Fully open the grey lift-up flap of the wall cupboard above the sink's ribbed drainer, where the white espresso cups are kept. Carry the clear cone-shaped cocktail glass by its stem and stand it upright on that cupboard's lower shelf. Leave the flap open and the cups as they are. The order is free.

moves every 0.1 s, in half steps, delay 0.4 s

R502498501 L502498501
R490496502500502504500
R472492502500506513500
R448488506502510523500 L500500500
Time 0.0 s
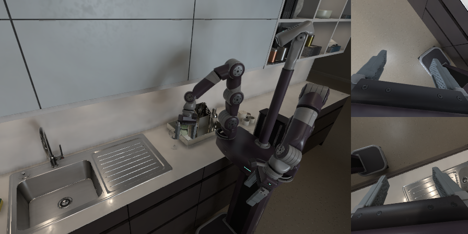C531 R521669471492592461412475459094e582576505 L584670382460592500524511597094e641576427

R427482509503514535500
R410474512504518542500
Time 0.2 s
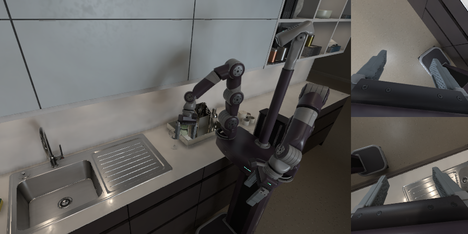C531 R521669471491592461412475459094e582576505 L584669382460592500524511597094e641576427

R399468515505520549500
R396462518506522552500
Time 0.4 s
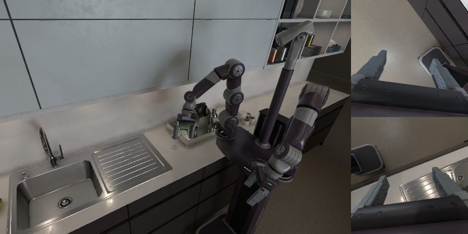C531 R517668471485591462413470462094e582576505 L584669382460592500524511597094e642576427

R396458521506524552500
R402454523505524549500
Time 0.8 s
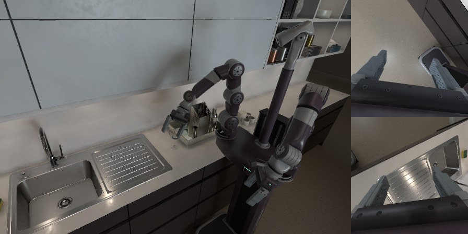C531 R501663473459585467420449470094e581576505 L584670382460592500524511597094e641576427

R426452533509528545500e488532492
R425446535510530547500e470518488
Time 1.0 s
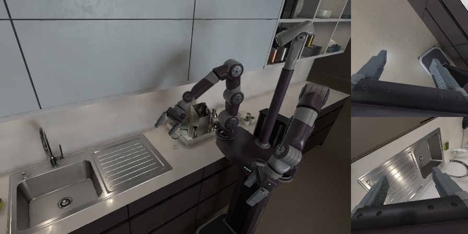C531 R487658475438574474430433476094e580576504 L584670382460592500524511597094e641576427

R427442536509530549500e460510482
R431444536510532547500e453512482
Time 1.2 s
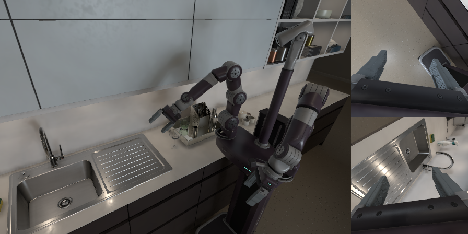C531 R478654478426564481439423480094e579578504 L584670382460592500524511597094e641576427

R439442539511534546500e451516478
R447444541511534546500e447522476
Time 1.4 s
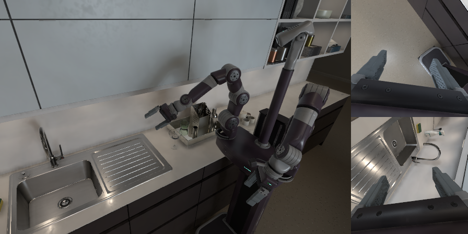C531 R471649482415552491449415483094e578582503 L584670382460592500524511597094e641576427

R457444542511536546500e443524475
R465446541512538544500
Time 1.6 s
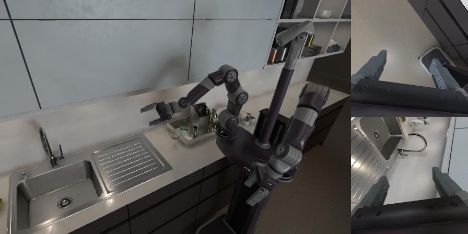C531 R463644485407538502463408485094e574583502 L584670382460592500524511597094e641576427

R471446541511538541500
R477450542511540541500
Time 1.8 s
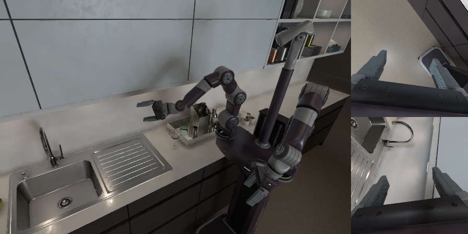C531 R457638489404523514475404485094e569584500 L584670382460592500524511597094e641576427

R485452539512540539500
R493456537512542539500
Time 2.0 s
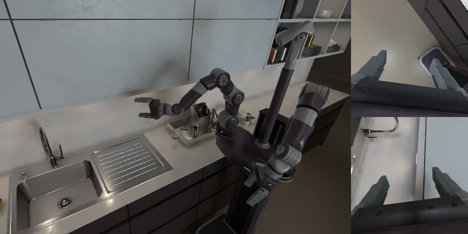C531 R453634492403511523485402484094e563587497 L584670382460592500524511597094e641576427

R499458535511542537500
R505462531512542535500
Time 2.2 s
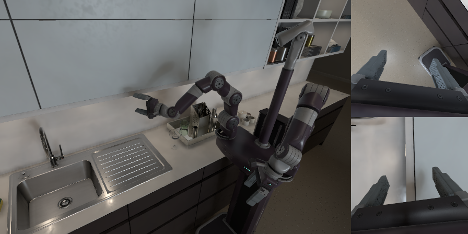C531 R449627498408493539500402481094e557590495 L584670382460592500523511597094e641576427

R509468527509538531500
R512476521507532526500
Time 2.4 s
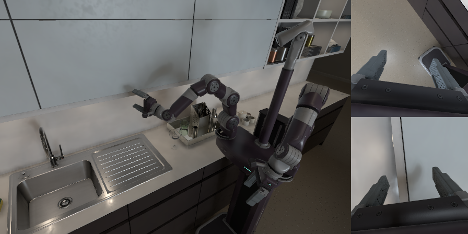C531 R448622501417479551510403476094e551594492 L584670382460592500523511597094e641576427

R511482514506524519500
R508488511505516513500
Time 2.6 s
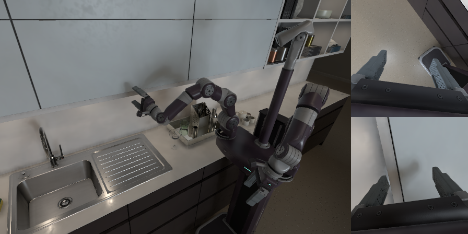C531 R447619505428468562517406471094e545598490 L584670382460592500523511597094e641576427

hold
hold
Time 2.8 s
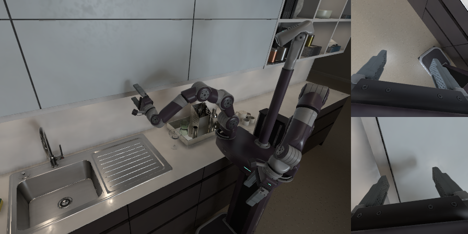C531 R448616507438461568522408467094e539603488 L584670382460592500524511597094e641576427

R504496500
hold
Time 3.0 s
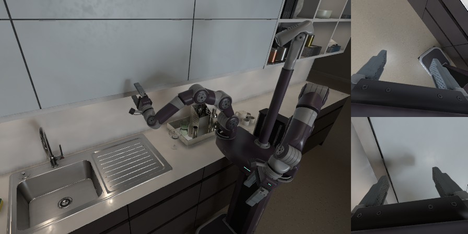C531 R449615509449454573525411462094e536606487 L584670382460592500524511597094e641576427

R501500503
R493514514
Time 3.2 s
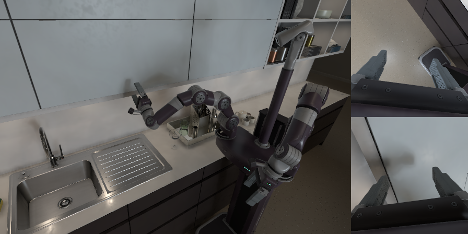C531 R449614509451453573526412461094e535608487 L584670382460592500524511597094e641576427

R485520526
R480512537
R479496539
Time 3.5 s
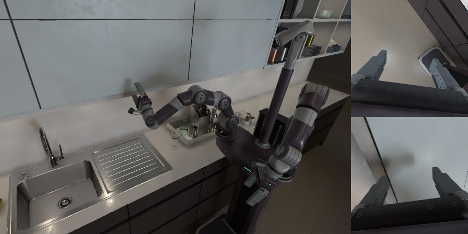C531 R449614509451453573526412461094e535608487 L584670382460592500524511597094e641576427

R485484531
R493480519
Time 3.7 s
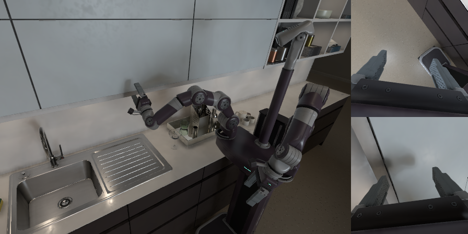C531 R448616511451453573526412461094e534609487 L584670382460592500524511597094e641576427

R497470510
R498464508
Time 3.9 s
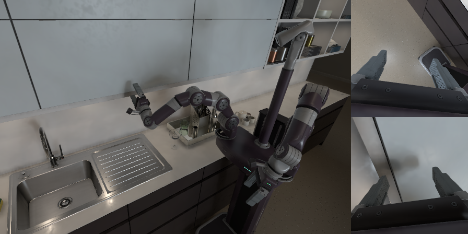C531 R445617515451453573526412461094e532610489 L584670382460592500524511597094e641576427

R502470505
R504476502
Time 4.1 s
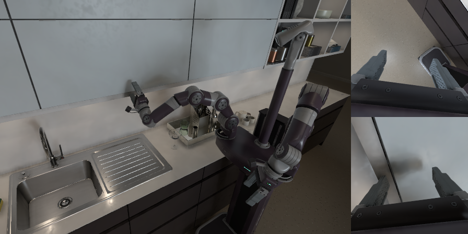C531 R444616517451454574526411461094e531610490 L584670382460592500523511597094e641576427

R508480497
R511480492
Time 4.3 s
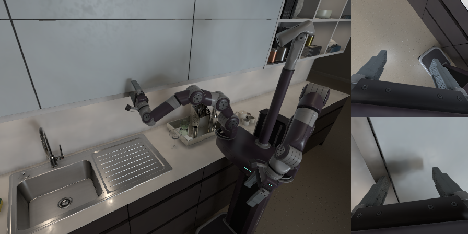C531 R444614517451455574525411462094e532609491 L584670382460592500524510597094e641576427

R516480486
R521480479
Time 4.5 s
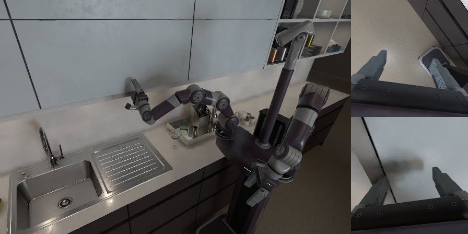C531 R443612517450455575524410463094e533608491 L584670382460592500524510597094e641576427

R529480468
R534482459 L509500495
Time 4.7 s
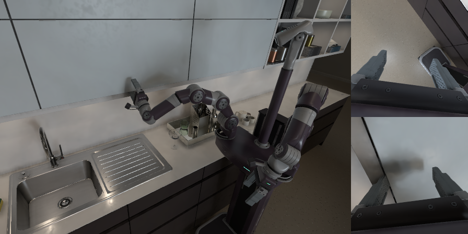C531 R443612517450456575524410463094e533608490 L583670383460592500524511597094e642576427

R536482453
R535484455
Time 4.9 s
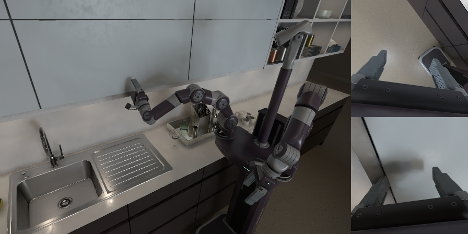C531 R444612517450456575524410463094e534607490 L583669383460592500524511597094e642576427

R530484461
R522486473
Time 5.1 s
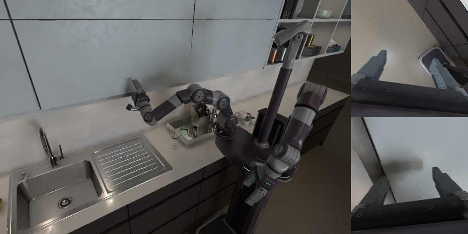C531 R445612514450456575524410463094e535606489 L583670383460592500523511597094e641576427

R513490486
L504498500
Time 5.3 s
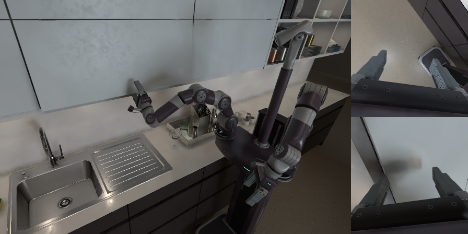C531 R450612508450456574525410463094e536606487 L584670382460592500523511597094e642576427

hold
R504492502
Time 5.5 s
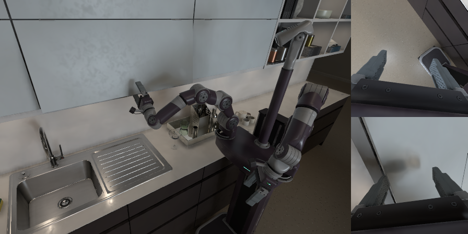C531 R452611504450455574525411463094e538605485 L584670382460592500524511597094e642576427

R504494500
R504504500
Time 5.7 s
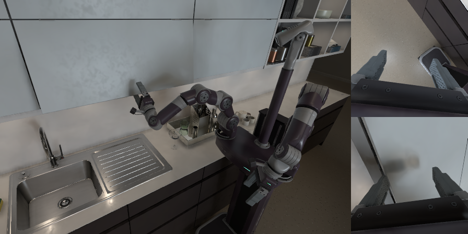C531 R453611503450455574525411463094e538605484 L584670382460592500524511597094e642576427

R504514502
R497524512
R488524521
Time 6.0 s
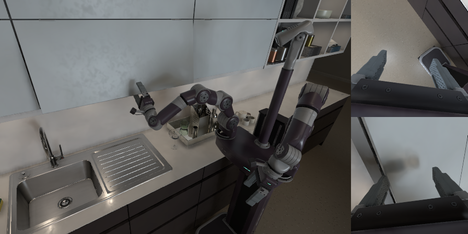C531 R453611503451455574525411462094e538605484 L584670382460592500524511597094e642576427

R481516529
R482504531
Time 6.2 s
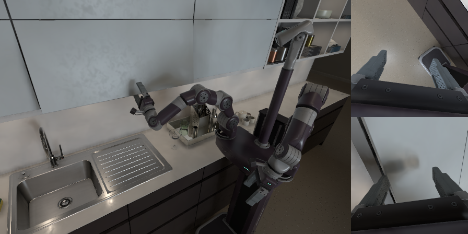C531 R453611503451454574526411462094e538605484 L584669382460592500524511597094e642576427

R487486527
R497472514502500501500
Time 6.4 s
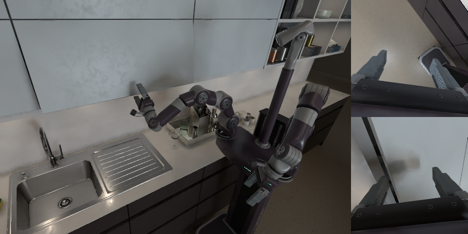C531 R453614504451453573526412461094e537607484 L584670382460592500524511597094e641576427

R509468495507500504500
R521472475510500507500
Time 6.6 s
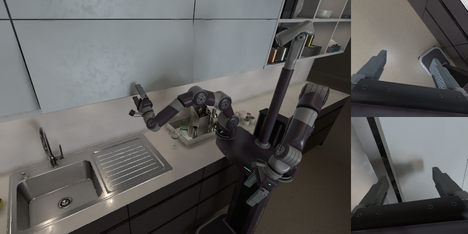C531 R450616507451453573526412461094e535608485 L584670382460592500524510597094e641576427

R530478457510500507500
R539480443508500506500
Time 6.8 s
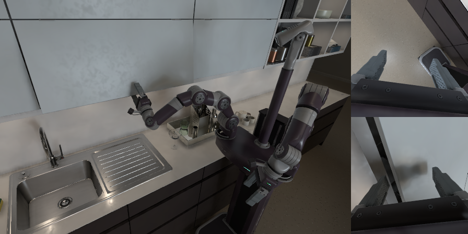C531 R448614510451453573526412461094e534608487 L584670382460592500524511597094e641576427

R549472431508498506500
R557464421508496506500
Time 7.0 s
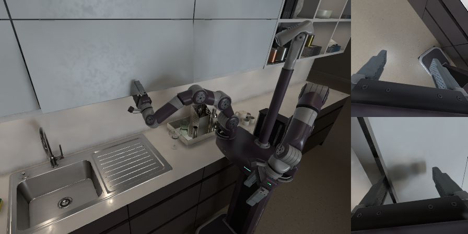C531 R449611509452450572528413458094e535607487 L584670382460592500524511597094e641576427

R562454414505490504500
R565448414503486504500
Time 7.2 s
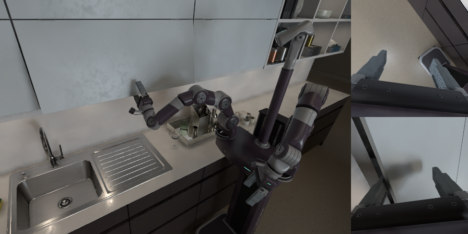C531 R452610504453447571529415456094e536607486 L584670382460592500524511597094e641576427

R563442417501482503500
R559438420501482503500
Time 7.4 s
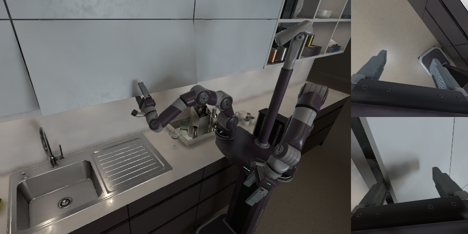C531 R457608497453445569531417454094e538606483 L584670382460592500524511597094e641576427

R556432423501482503500
R552428425499482502500
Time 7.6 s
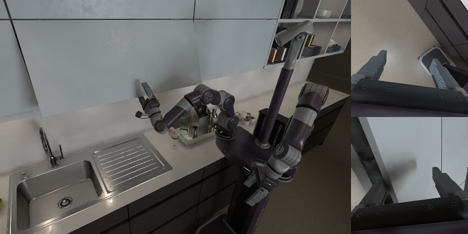C531 R463604488450444566533417454094e543603480 L584670382460592500524511597094e642576427

R549424431500480500500
R548418434498480499500
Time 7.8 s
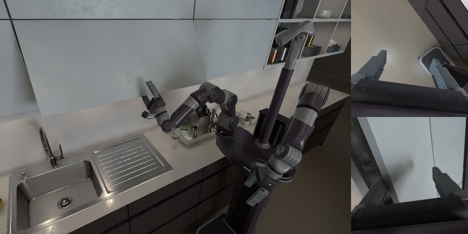C531 R468600481447443564535417456094e549600479 L584670382460592500524511597094e642576427

R546412438498480499500
R542408441498480499500
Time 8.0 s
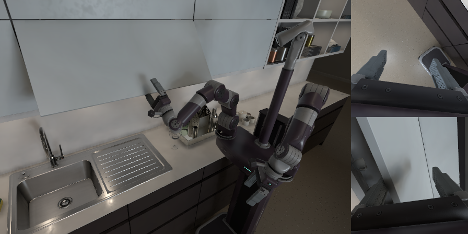C531 R475591471443443559539418459094e554596477 L584670382460592500524511597094e641576427

R540404446498480499500
R535402450499480497500
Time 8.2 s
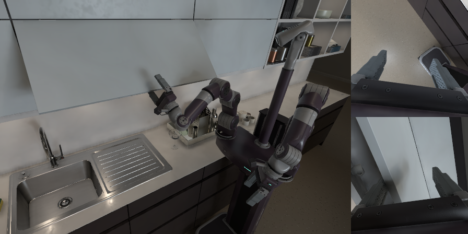C531 R479584464438444555541417462094e560593477 L584670382460592500524511597094e641576427

R533398456499480497500
R530396461500480500500
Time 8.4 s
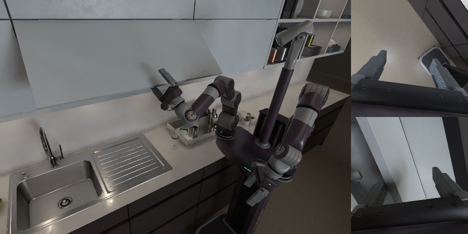C531 R484575457434446552543416466094e565590478 L584670382460592500524511597094e641576427

R526396466500484500500
R521400470501490498500
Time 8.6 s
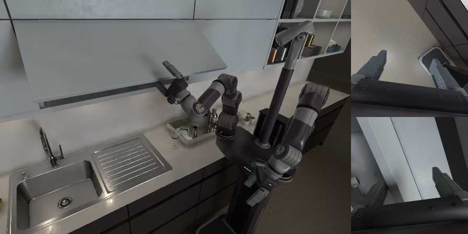C531 R488565452430447548544415470094e568587479 L584670382460592500524511597094e641576427

R515414478501494498500
R512430484500496500500
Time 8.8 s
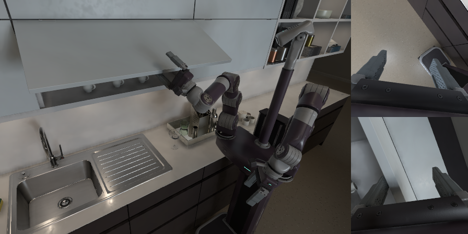C531 R490555447426448543545414474094e571585479 L584670382460592500524511597094e641576427

R509446491
R507460495500498500500
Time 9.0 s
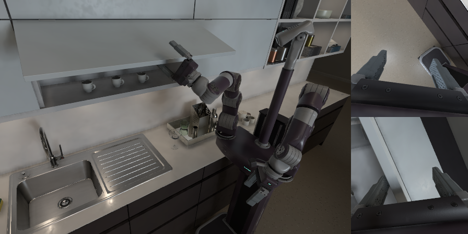C531 R493544444424449540545414476094e573584479 L584670382460592500523511597094e641576427

R505470498
R504476500
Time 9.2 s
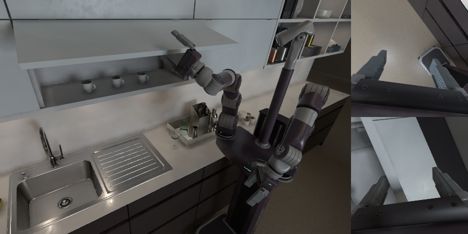C531 R494536442423450539545414477094e572584477 L584670382460592500523511597094e641576427

hold
hold
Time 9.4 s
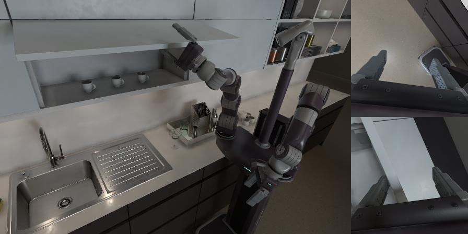C531 R495531441423450539545413477094e572585475 L584670382460592500523511597094e641576427

hold
R512512499
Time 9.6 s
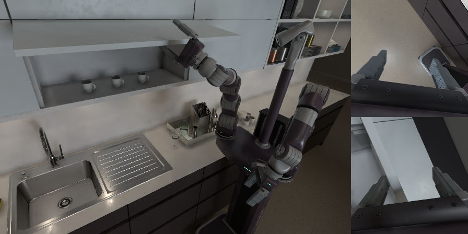C531 R495528440422450539544413478094e571586473 L584670382460592500524511597094e641576427

R521532493
R537558484499500502500
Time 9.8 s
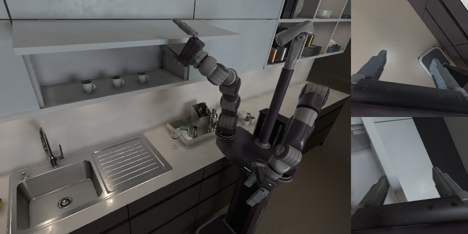C531 R495528440422451538544413478094e571586472 L584670382460592500524511597094e641576427

R545576482496500500500
R526600493488498497500
R496618509480498495497
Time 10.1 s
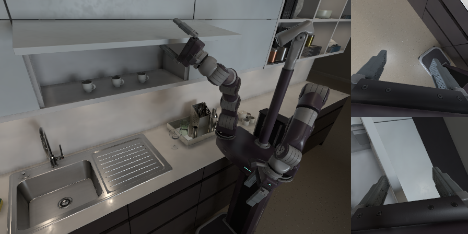C531 R496529440422450538544413478094e571585473 L584670382460592500524511597094e641576427

R468624524474498494500
R453626533470498494500
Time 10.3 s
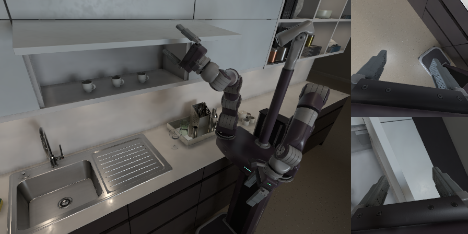C531 R499534438422450538545414478094e574585475 L584670382460592500524510597094e641576427

R449624540468500493500
R453624546468502493496
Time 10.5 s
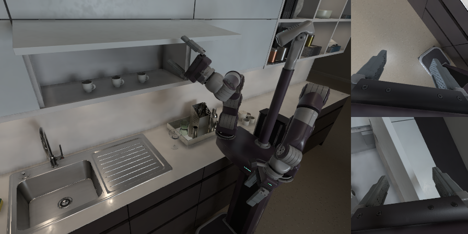C531 R503544436422451539545413481094e576584476 L584670382460592500524510597094e641576427

R458622549467504495500
R461624552467506495500
